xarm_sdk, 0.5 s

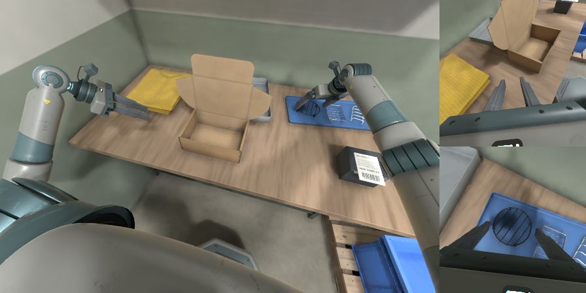R 899 -166 43, 43 19 -88, 41 -91 0, 128. L 488 471 143, 49 -51 -71, -72 -69 0, 41. Base. Camera 125 28 583, 56 21 -80, 35 -94 0
right.set_servo_cartesian([899.0, -165.6, 43.4, 179.9, -27.8, 24.4])
right.set_gripper_position(850)
left.set_servo_cartesian([487.7, 470.9, 142.6, -180.0, -45.0, -46.1])
left.set_gripper_position(269)
base.move(0.0, 0.0, 0.0)

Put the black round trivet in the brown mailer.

right.set_servo_cartesian([908.5, -161.9, 22.2, 179.7, -27.9, 24.4])
left.set_servo_cartesian([487.7, 470.9, 142.7, -180.0, -45.0, -46.1])
base.move(0.2, -0.2, 0.0)
